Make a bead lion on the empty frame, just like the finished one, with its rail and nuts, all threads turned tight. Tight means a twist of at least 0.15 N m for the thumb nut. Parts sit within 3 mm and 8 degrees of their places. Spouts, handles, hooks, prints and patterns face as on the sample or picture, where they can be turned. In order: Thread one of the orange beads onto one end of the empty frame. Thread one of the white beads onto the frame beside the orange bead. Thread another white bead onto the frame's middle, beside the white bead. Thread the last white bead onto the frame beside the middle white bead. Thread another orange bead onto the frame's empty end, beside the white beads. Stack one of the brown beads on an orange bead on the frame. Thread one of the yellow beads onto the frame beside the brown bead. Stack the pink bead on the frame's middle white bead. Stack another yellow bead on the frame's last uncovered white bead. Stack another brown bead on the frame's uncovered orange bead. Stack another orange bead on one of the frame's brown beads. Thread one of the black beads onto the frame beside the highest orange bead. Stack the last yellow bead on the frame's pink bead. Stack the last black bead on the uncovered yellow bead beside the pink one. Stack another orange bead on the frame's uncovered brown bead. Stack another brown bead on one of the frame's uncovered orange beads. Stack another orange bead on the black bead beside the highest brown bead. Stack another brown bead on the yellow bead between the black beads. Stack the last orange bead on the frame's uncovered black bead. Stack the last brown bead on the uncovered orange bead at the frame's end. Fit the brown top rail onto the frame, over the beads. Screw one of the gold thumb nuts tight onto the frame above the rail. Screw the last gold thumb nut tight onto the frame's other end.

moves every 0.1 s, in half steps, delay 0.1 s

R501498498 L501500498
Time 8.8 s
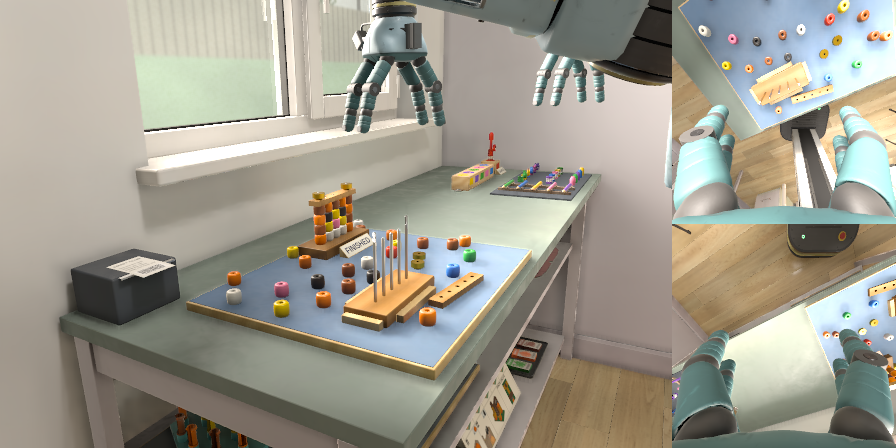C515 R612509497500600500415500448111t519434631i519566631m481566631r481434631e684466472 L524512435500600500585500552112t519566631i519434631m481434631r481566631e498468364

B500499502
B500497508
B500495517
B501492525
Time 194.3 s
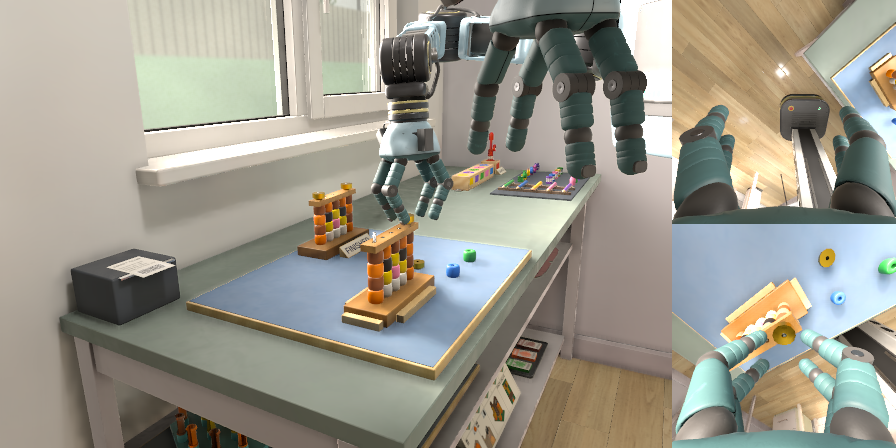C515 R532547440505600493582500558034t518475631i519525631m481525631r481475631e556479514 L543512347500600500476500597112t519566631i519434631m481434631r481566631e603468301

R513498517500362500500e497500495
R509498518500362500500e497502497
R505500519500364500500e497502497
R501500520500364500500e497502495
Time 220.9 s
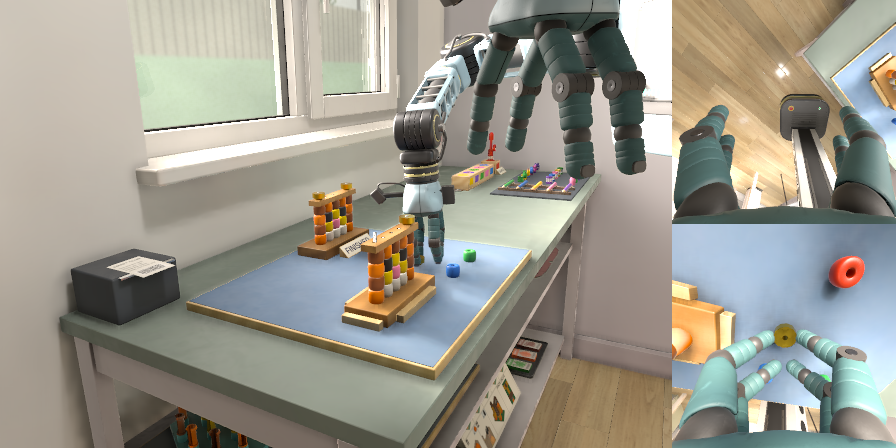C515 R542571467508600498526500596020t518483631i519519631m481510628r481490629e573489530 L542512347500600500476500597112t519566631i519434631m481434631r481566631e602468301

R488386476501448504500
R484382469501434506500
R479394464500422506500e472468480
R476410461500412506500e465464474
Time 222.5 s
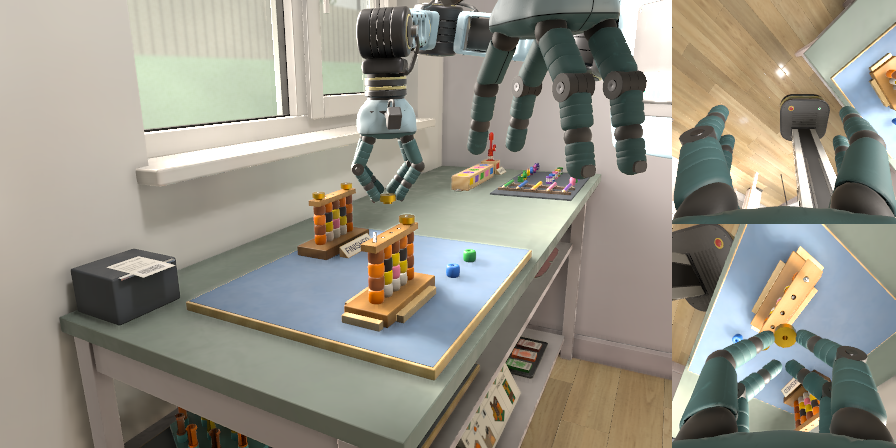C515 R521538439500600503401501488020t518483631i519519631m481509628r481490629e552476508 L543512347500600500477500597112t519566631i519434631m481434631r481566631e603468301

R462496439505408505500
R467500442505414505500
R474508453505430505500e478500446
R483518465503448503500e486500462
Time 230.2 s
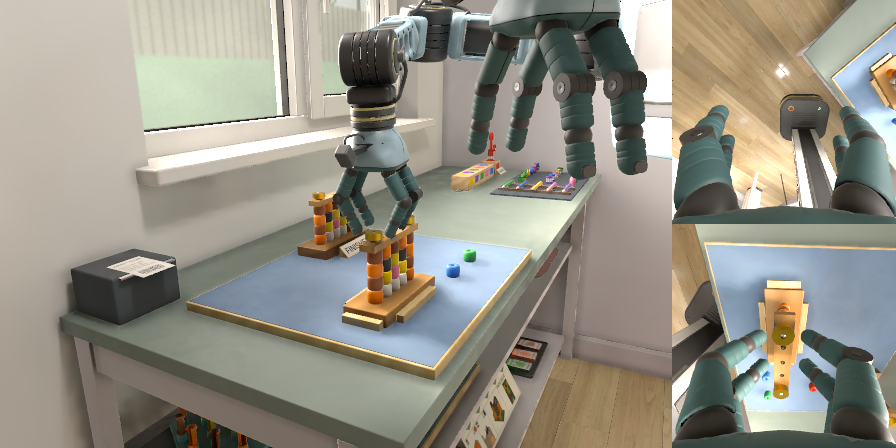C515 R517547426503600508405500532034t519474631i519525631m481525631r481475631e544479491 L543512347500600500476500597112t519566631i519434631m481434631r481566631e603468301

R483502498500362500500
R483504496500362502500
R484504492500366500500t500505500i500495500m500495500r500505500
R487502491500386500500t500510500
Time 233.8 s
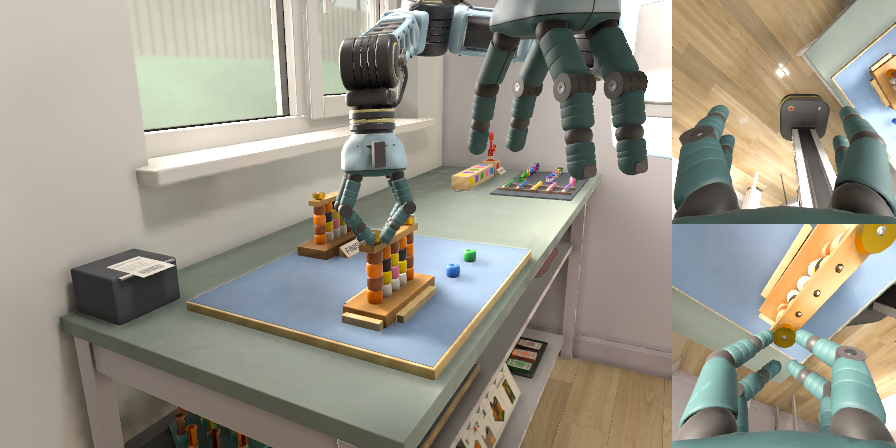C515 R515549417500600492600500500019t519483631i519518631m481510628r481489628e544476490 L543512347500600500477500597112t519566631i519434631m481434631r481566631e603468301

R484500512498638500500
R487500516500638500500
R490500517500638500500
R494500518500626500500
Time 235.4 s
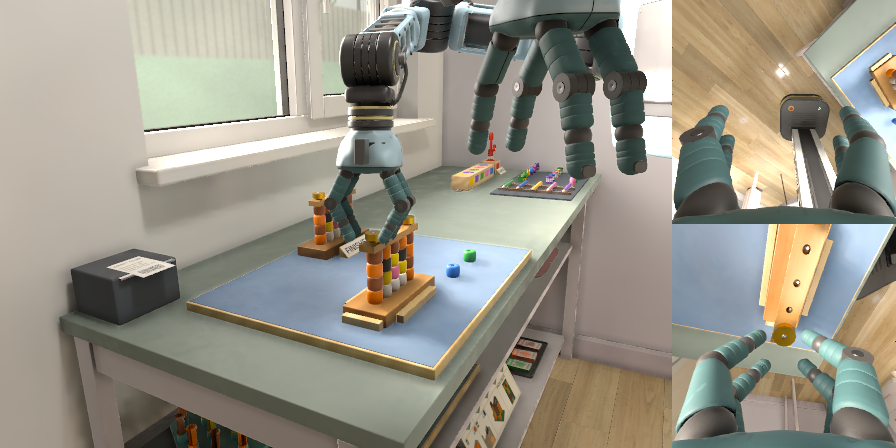C515 R514548417498600492598500478035t519474631i519525631m481524631r481476631e544475491 L543512347500600500476500597112t519566631i519434631m481434631r481566631e603468301

R520498505500364500500m500501500
R521500509500364500500
R517500512500364500500
R515500517500362500500
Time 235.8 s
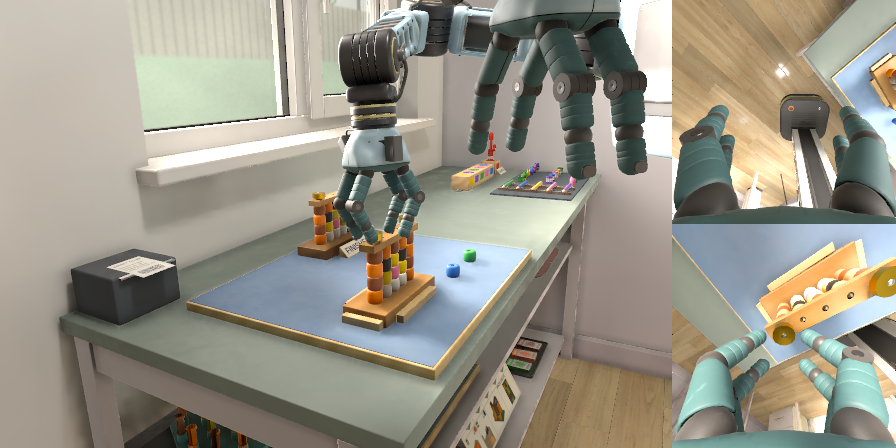C515 R518547418505600493583500555035t519474631i519525631m481525631r481475631e544477491 L543512347500600500477500597112t519566631i519434631m481434631r481566631e603468301

R511500520500362500500e500504500
R507498521500362500500
R505498519500364500500
R500498518500364500500
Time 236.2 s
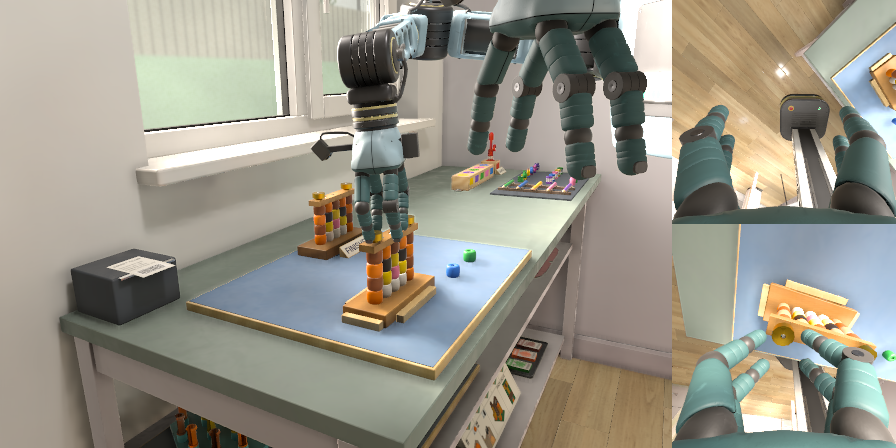C515 R520547421509600499517500599035t519474631i519525631m481525631r481475631e544478491 L543512347500600500476500597112t519566631i519434631m481434631r481566631e603468301

R497500519500364500500
R492500518500364500500
R488500517500362500500e500498498
R485498514500362500500
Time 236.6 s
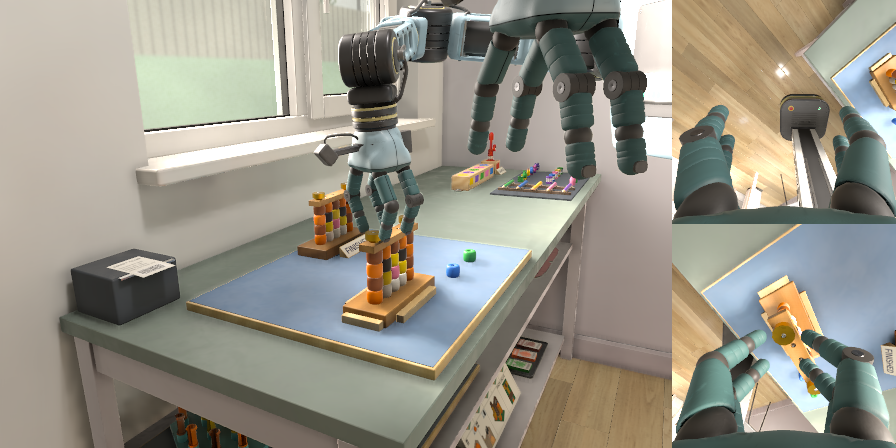C515 R519547424507600505441500581035t519474631i519525631m481525631r481475631e544479491 L543512347500600500476500597112t519566631i519434631m481434631r481566631e603468301

R484498510500362500500
R483500506500364500500
R482502500500364500500
R483504496500364500500
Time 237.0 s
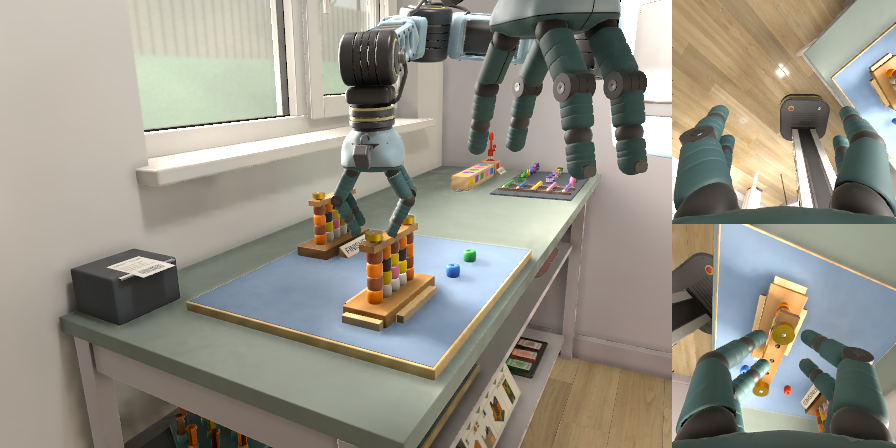C515 R515547426501600509400500503035t519474631i519525631m481525631r481475631e544480491 L543512347500600500477500597112t519566631i519434631m481434631r481566631e603468301

R484506494500364500500
R486506493500376500500t500505500i500495500m500495500r500504500e500502500
R490504492500396502500
R494502493500428502500t500505500r500504500
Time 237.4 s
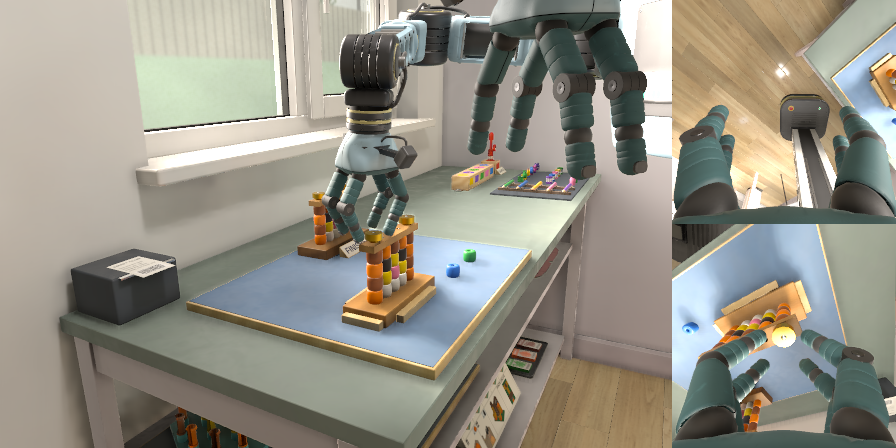C515 R512548425495600507426500432031t519476631i519524631m481524631r481476631e544480491 L543512347500600500476500597112t519566631i519434631m481434631r481566631e603468301

R499500496500460500500t500505500i500495500m500495500r500504500
Rt500505500i500495500m500495500r500504500
Rr500504500
Rt500502499i500498499m500498499
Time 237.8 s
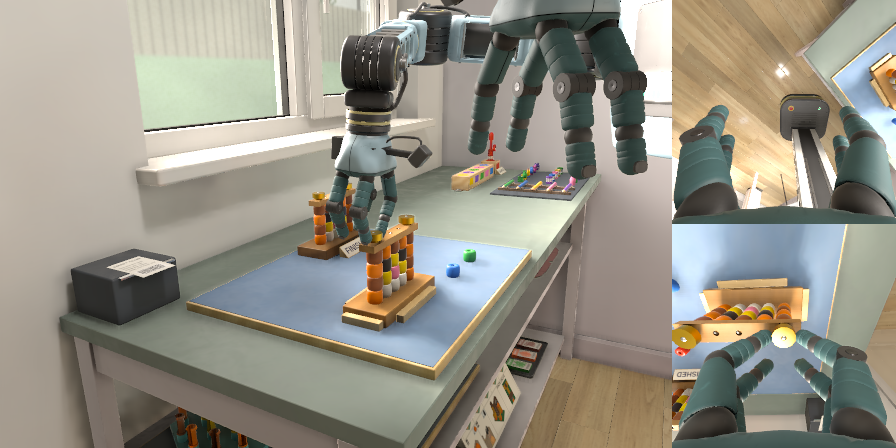C515 R511549424493600505445500417021t519481631i519519631m481519631r481480631e544480491 L543512347500600500476500597112t519566631i519434631m481434631r481566631e603468301

Rt500505498i500493497m500494498r500506498
R502500501500504500500
R503500503500522500500t500506498i500491497m500494498r500506498
R506498507500548500500i500492498
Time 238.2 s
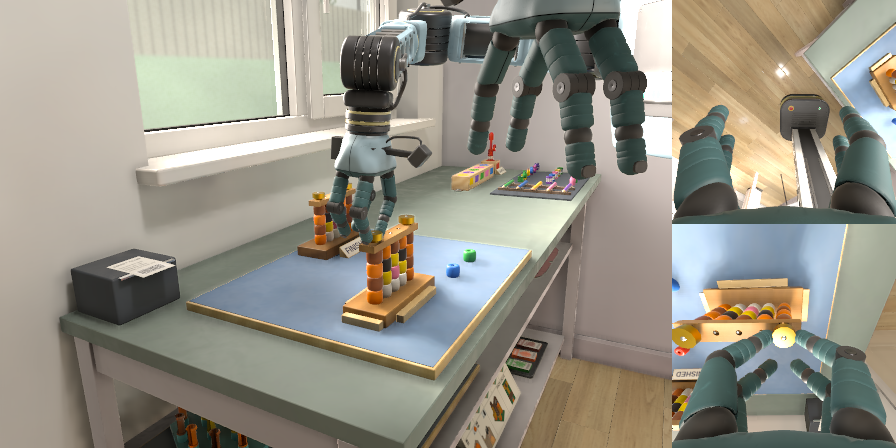C515 R511549424493600505444501417019t519482631i519518630m481513629r481486629e544480491 L543512347500600500476500597112t519566631i519434631m481434631r481566631e603468301

R511498510500584500500
R515498511500612500500
R518500508500628500500
R520500505500634502500e499496494
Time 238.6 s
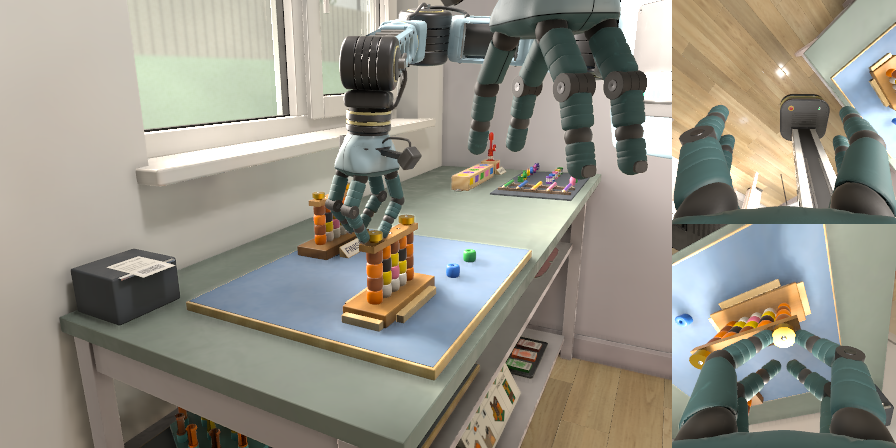C515 R513549426497600508411501454019t519483631i519518631m481510628r481489629e544481491 L543512347500600500476500597112t519566631i519434631m481434631r481566631e603468301

R521498501500636502500e499496494
R522498499500638500500e499496496
R521500495500638500500e500498498
R518500491500638500500e500498498
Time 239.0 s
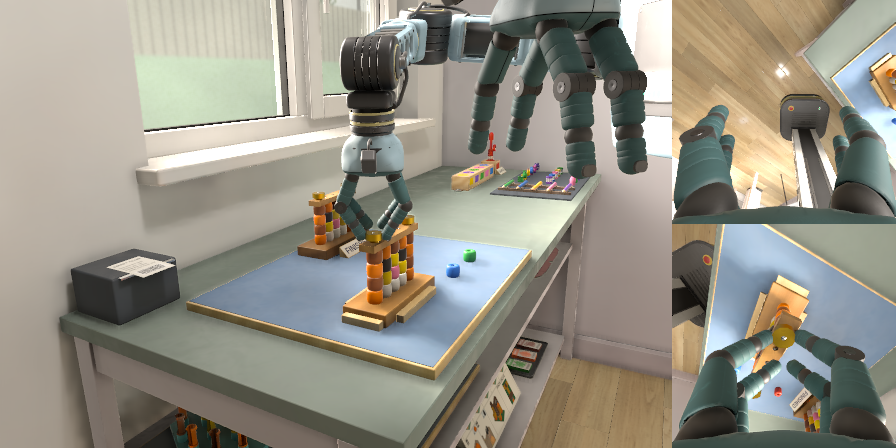C515 R517549426503600508405500532019t519482631i519518631m481510628r481489629e544480491 L543512347500600500477500597112t519566631i519434631m481434631r481566631e603468301

R516498488500638500500e500498498
R513498484500636500500e500500498
R510500483500636500500e500500498
R506500482500638500500e499498496
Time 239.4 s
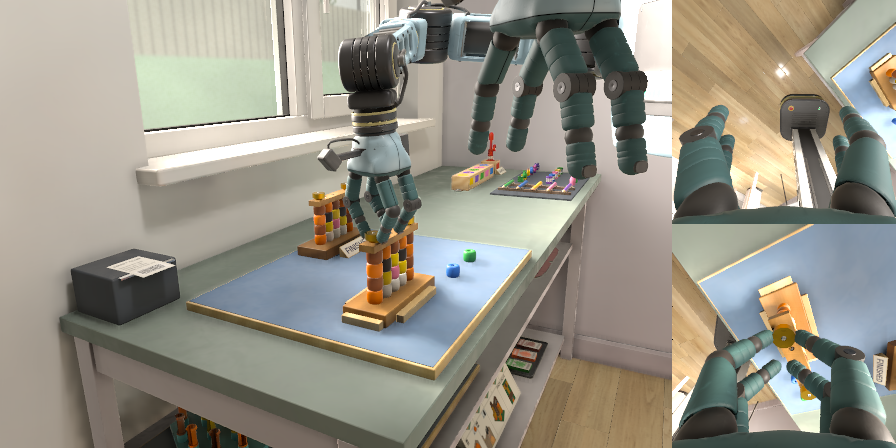C515 R519549423508600504457500590019t519482631i519518631m481510628r481489629e544480491 L543512347500600500476500597112t519566631i519434631m481434631r481566631e603468301

R501500481500638500500e500498498
R498500482500638500500e500496498
R494500483500636500500e501490498
R490498484500636500500e501488498
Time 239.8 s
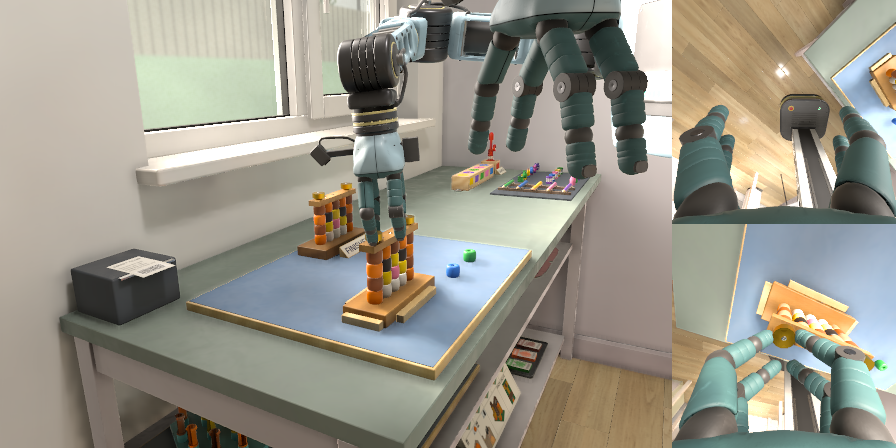C515 R519549420509600497536500593019t519483631i519518631m481510628r481489629e544478491 L543512347500600500477500597112t519566631i519434631m481434631r481566631e603468301

R488498486500638500500
R485498489500638500500
R484500494500638500500
R483500498500636500500
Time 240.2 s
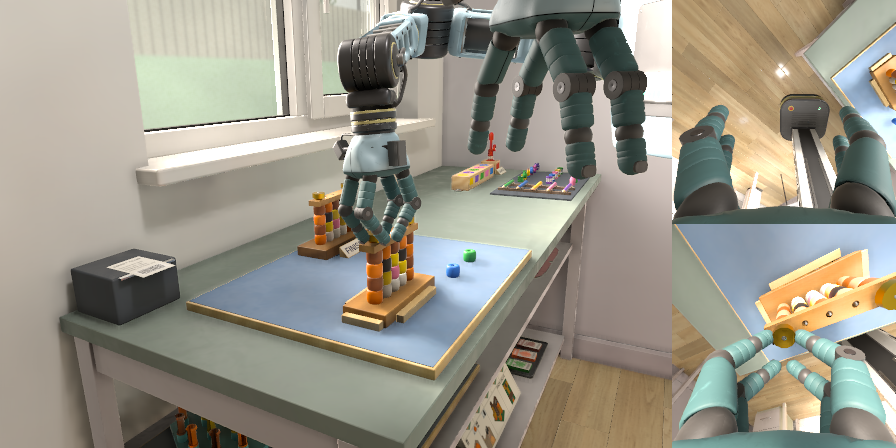C515 R517549417505600493588499548019t519483631i519518631m481510628r481489629e544477491 L543512347500600500477500597112t519566631i519434631m481434631r481566631e603468301

R482500502500636502500
R483500506500636502500
R483500508500638500500e502480493
R484500512498638500500e502480493
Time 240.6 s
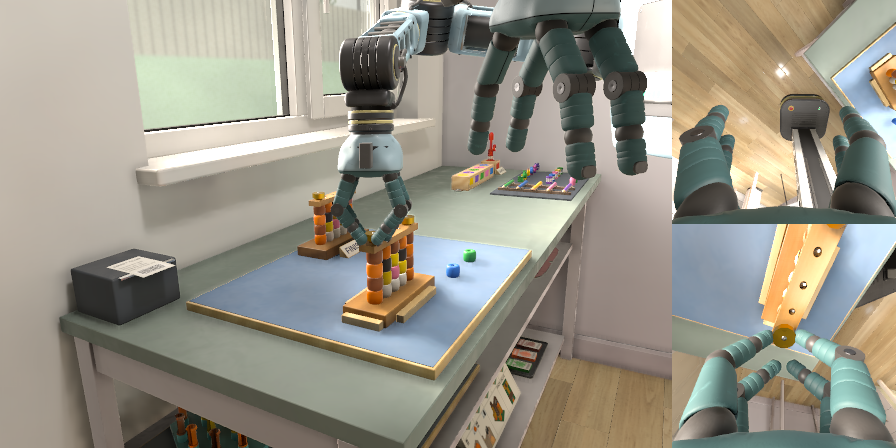C515 R514549417497600492595500470019t519483631i519518631m481510628r481489629e544475490 L543512347500600500476500597112t519566631i519434631m481434631r481566631e603468301

R487498516500638500500
R492500518500634500500
R494500518500614500500
R497500513500586500500t500504499i500493498
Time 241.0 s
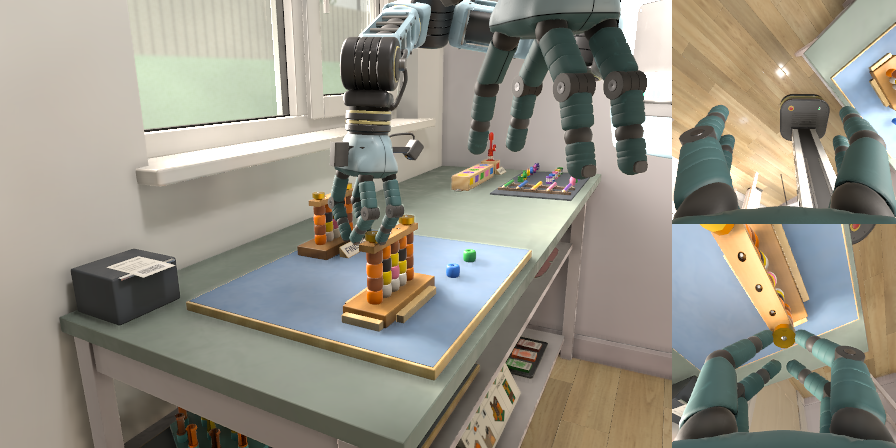C515 R511549420492600496544500410019t519483631i519518631m481510628r481489629e545472489 L543512347500600500476500597112t519566631i519434631m481434631r481566631e603468301

R501500506500532500500t500501500i500498499
R503500497500480500500t500499500i500501500m500501500r500499500
R506500490500426500500t500497500i500503500m500503500r500496500
R509498485500390500500t500495500i500505500m500506500r500494500
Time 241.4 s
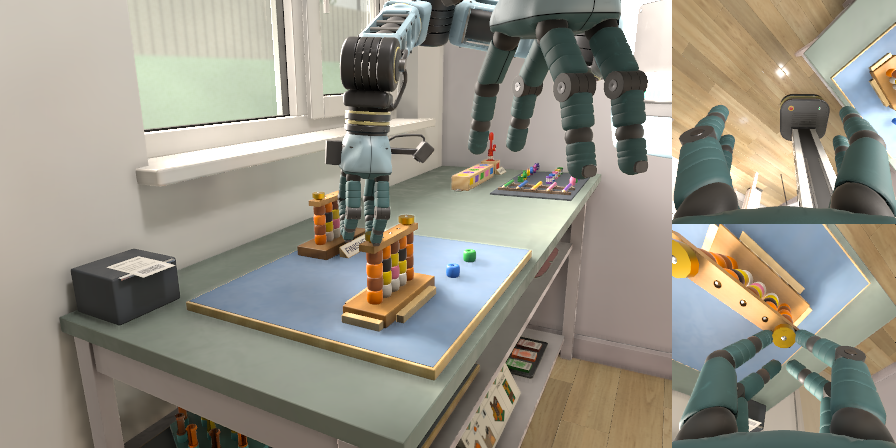C515 R511549421492600498521500402021t519482631i519519631m481511628r481489629e545472489 L543512347500600500476500597112t519566631i519434631m481434631r481566631e603468301

R511496485500372500500t500493500i500506500m500511502r500489502
R515492486499364502500i500505500m500511502r500490502e499510504
R518492489498364500500m500509502r500491502e499510504
R521490493500362500500m500506501e499510502
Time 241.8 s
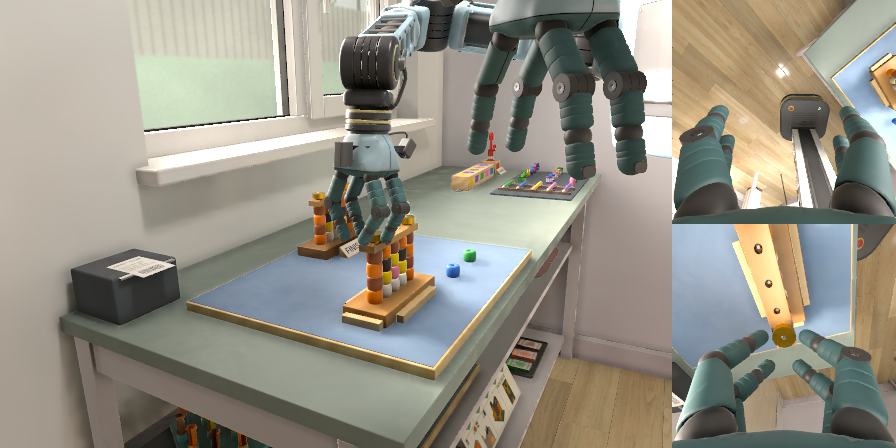C515 R513548418495600493581500441033t519475631i519524631m481521630r481479630e544474490 L543512347500600500477500597112t519566631i519434631m481434631r481566631e603468301

R522492497500364500500e499512502
R522494499500364500500e499512502
R521498503498364500500e499512502
R520500507500362500500r500499500
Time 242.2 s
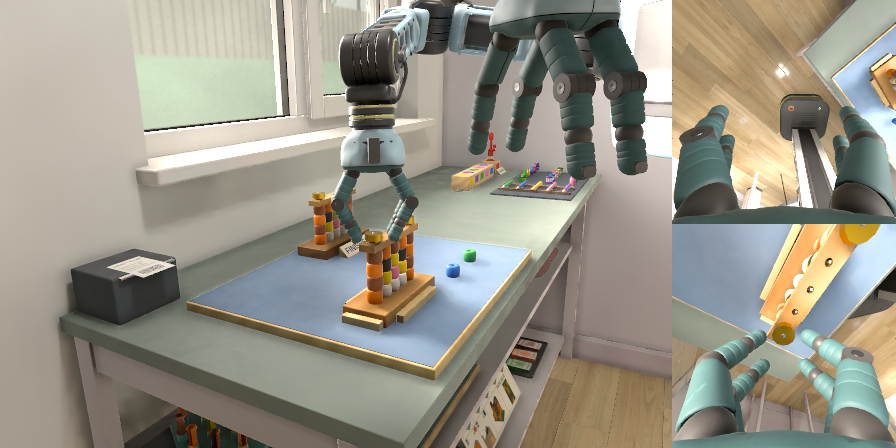C515 R516547417502600492598500518035t519474631i519525631m481525631r481475631e544476491 L543512347500600500476500597112t519566631i519434631m481434631r481566631e603468301

R517500512500362500500
R516500515500362500500
R513500517500364500500
R509498520498364500500
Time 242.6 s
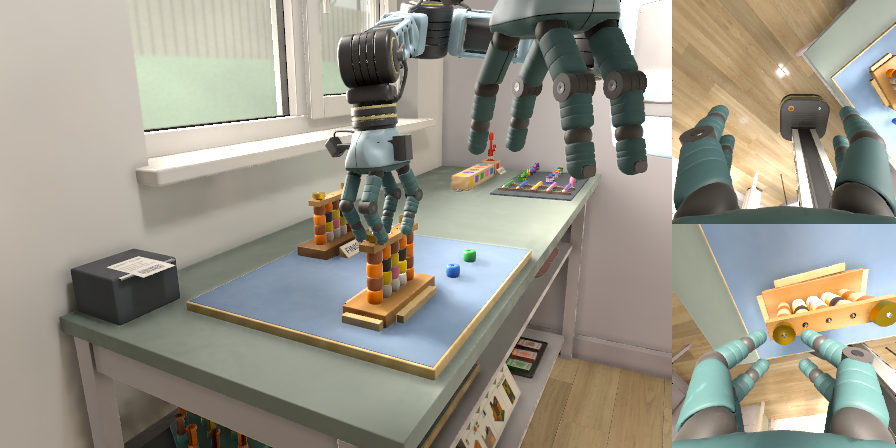C515 R519548419508600495555500584035t519474631i519525631m481525631r481475631e544478491 L543512347500600500477500597112t519566631i519434631m481434631r481566631e603468301

R505498521500364500500
R503500522500362500500e500502498
R499500519500362500500e499500496
R494500518500362500500e499500496
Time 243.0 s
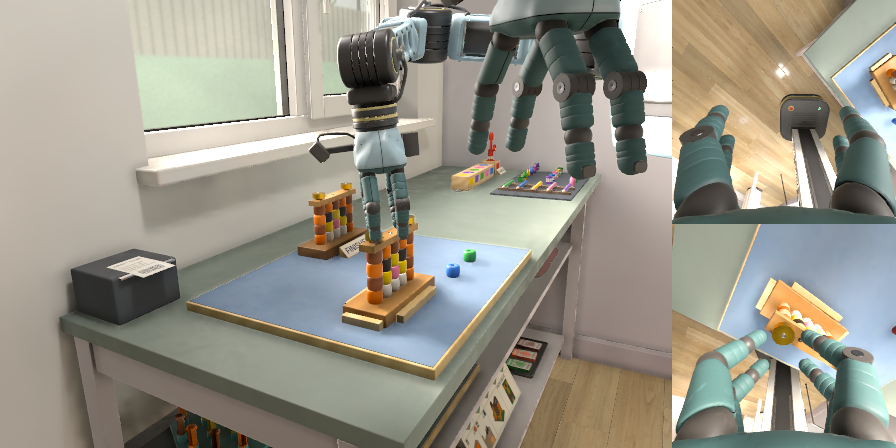C515 R520547422509600501488500599035t519474631i519525631m481525631r481474631e544479491 L543512347500600500476500597112t519566631i519434631m481434631r481566631e603468301

R490498517500364500500e500500498
R487498516500364500500
R484498512500364500500
R483498508500362500500
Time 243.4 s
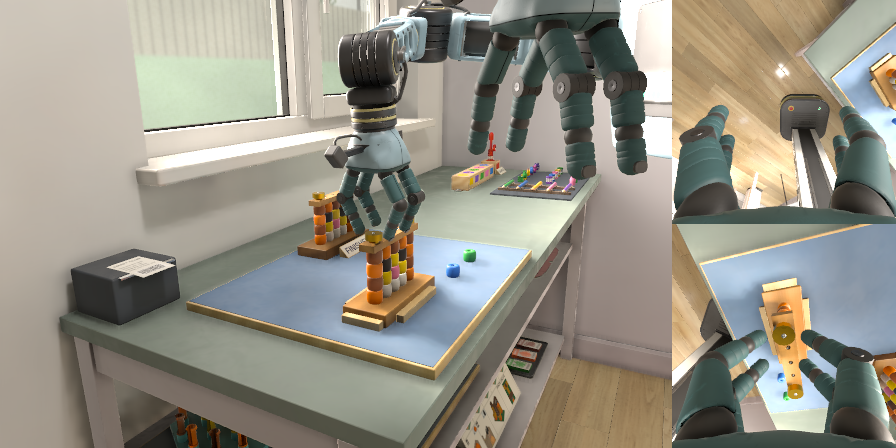C515 R517547425505600508414500551035t519474631i519525631m481525631r481474631e544479491 L543512347500600500476500597112t519566631i519434631m481434631r481566631e603468301

R482500502500362500500
R482504500500364500500
R483506496500364500500e500500498
R484506494500368500500t500505500i500495500m500496500r500505500
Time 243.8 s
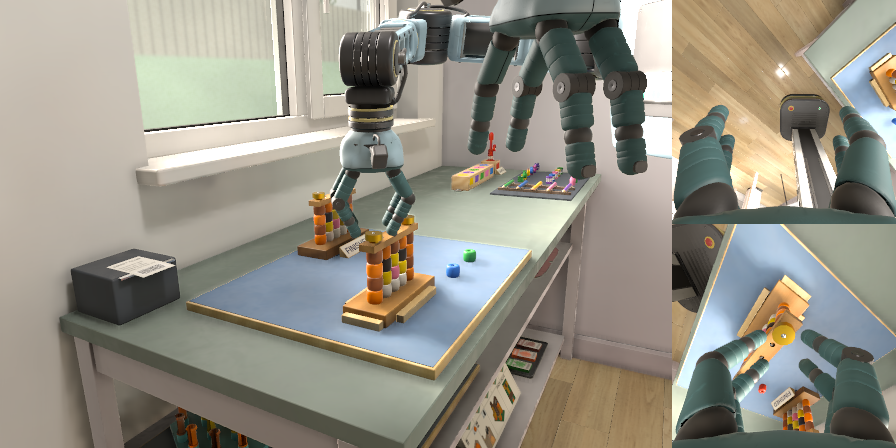C515 R514548426498600509404500473035t519474631i519525631m481525631r481474631e544480491 L543512347500600500476500597112t519566631i519434631m481434631r481566631e603468301

R487504491500386500500
R492504492500410500500i500495500
R497502495498446500500t500505500i500495500m500496500r500505500
R500500498498474500500i500495500m500496500r500505500
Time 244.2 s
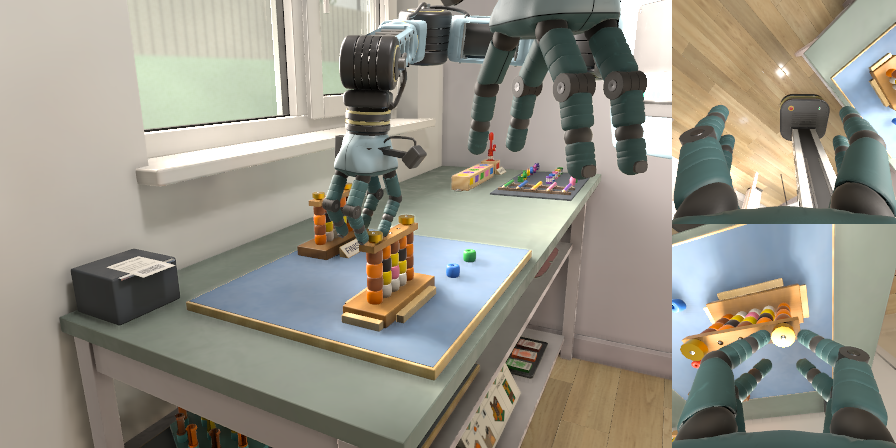C515 R512549424494600506435501424026t519479631i519521631m481522631r481479631e544481491 L543512347500600500476500597112t519566631i519434631m481434631r481566631e603468301

Rt500504500
R502500501500498502500t500501500i500499500m500499500r500501500
Rt500503499i500495498m500497499r500504499
Rt500505498i500491497m500494498r500507498
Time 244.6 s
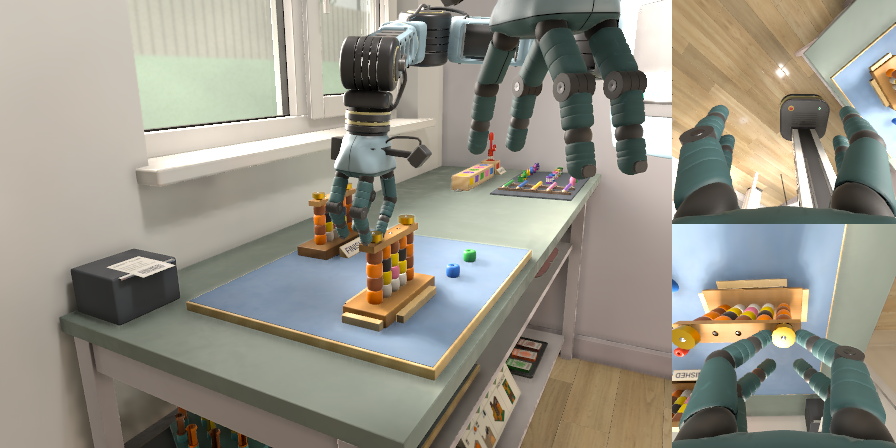C515 R511549424493600505445500417021t519482631i519519631m481518630r481483631e544481492 L543512347500600500476500597112t519566631i519434631m481434631r481566631e603468301

hold
R502498501500512500500t500508497i500487495m500490497r500510496
R505498505500532500500t500513495i500480491m500486494r500514493
R508498508500564500500t500513495i500479491m500485494r500514493
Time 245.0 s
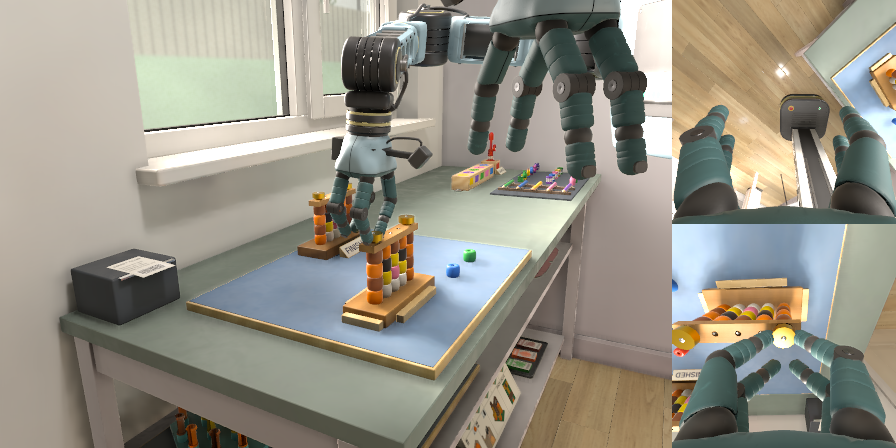C515 R511549424493600505442500419016t519484630i519516630m481511628r481491628e544481491 L543512347500600500476500597112t519566631i519434631m481434631r481566631e603468301

R513498509500594500500t500514495
R517498510500618500500r500509496
R520498507500628500500e499496496
R521498503500632500500i500478490e499496494
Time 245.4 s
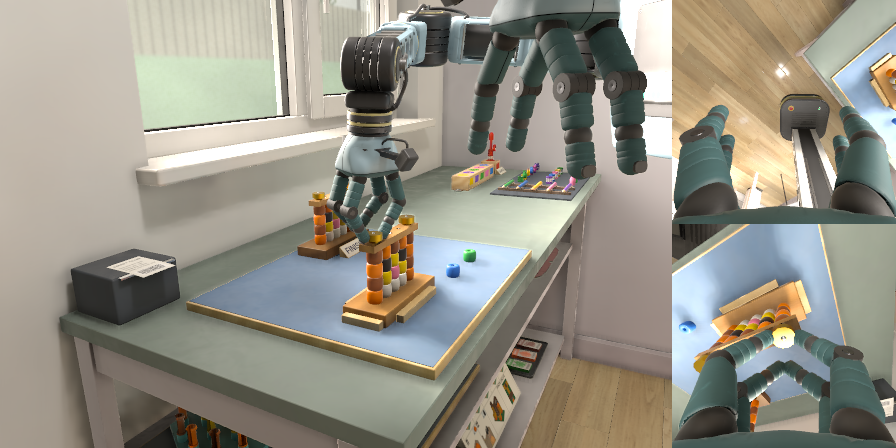C515 R513549426496600508408500461017t518483630i519516631m481506627r481495626e544481491 L543512347500600500477500597112t519566631i519434631m481434631r481566631e603468301

R521498501500632500500e499496496
R520500497500632500500e499500496
R519498493500632500500e500500498
R518498489500632500500e500500498
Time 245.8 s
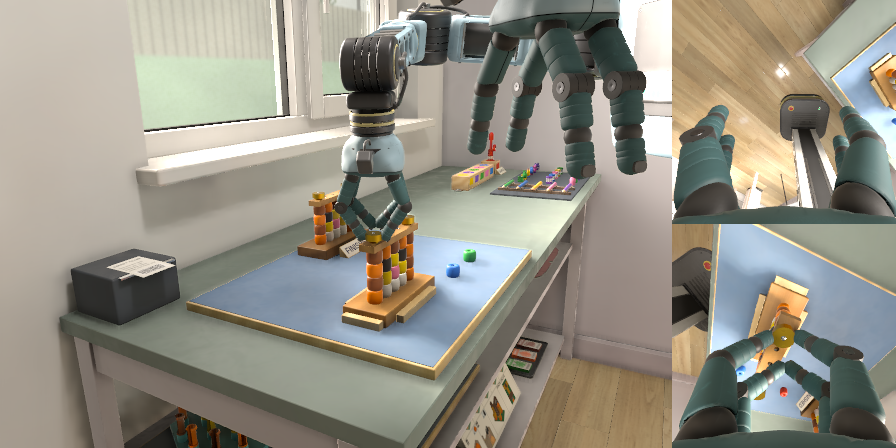C515 R516549426502600509404500528017t518483630i519516631m481506627r481495627e544480491 L543512347500600500477500597112t519566631i519434631m481434631r481566631e603468301

R515498486500632500500e500500498
R513500484500632500500e500500498
R510498483498634500500e500498500
R506498482498634500500e500498500
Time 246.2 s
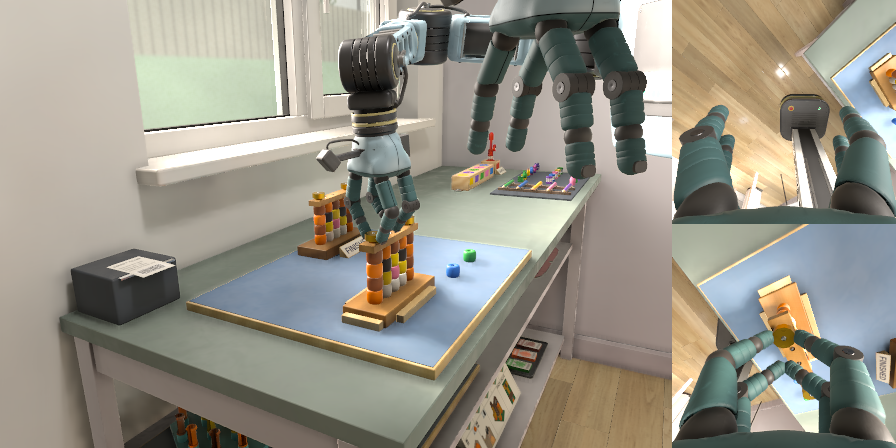C515 R519549424508600505451500587017t518483630i519517631m481506627r481495627e544480491 L543512347500600500476500597112t519566631i519434631m481434631r481566631e603468301

R501498481500632500500e500498498
R498498482500632500500e499496496
R493498481500632500500e499496494
R490498484500632500500e502490500
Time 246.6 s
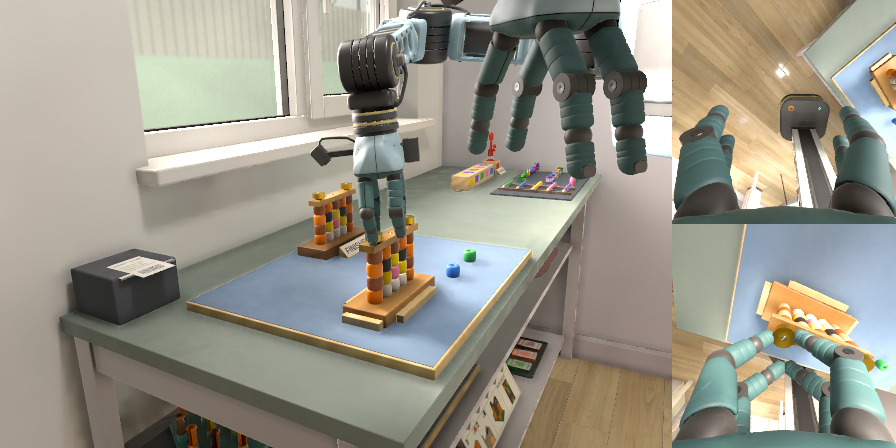C515 R519549420508600497536500593017t518483630i519517631m481506627r481495627e544479491 L543512347500600500477500597112t519566631i519434631m481434631r481566631e603468301

R488498486500632500500
R485498489500632500500
R484498492500634500500
R484498496500622500500
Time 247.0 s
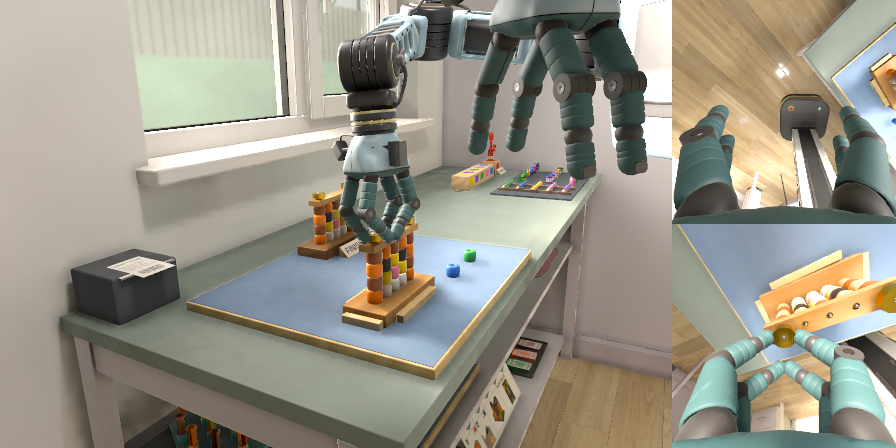C515 R517549417504600492591499542017t518484630i519517631m481506627r481495627e544478491 L543512347500600500476500597112t519566631i519434631m481434631r481566631e603468301

R487498499500600502500
R492498500500570502500
hold
R498498500500516500500
